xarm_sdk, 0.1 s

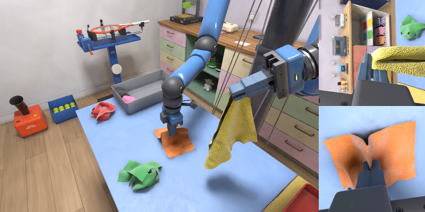R 530 -10 57, 0 0 -100, -19 -98 0, 4. L 527 222 385, 72 -50 -47, -43 19 -88, 5. Base. Camera 850 402 607, -42 -66 -62, -83 56 -3
right.set_servo_cartesian([529.6, -10.5, 57.2, -180.0, -0.2, -10.9])
right.set_gripper_position(32)
left.set_servo_cartesian([527.3, 221.8, 385.3, -118.1, -4.5, -122.4])
left.set_gripper_position(50)
base.move(0.0, 0.0, 0.0)

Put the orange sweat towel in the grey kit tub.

right.set_servo_cartesian([529.7, -10.9, 78.4, -180.1, 0.2, -11.3])
right.set_gripper_position(0)
left.set_servo_cartesian([527.2, 221.7, 384.9, -118.1, -4.5, -122.4])
left.set_gripper_position(3)
base.move(0.0, -0.1, 0.0)
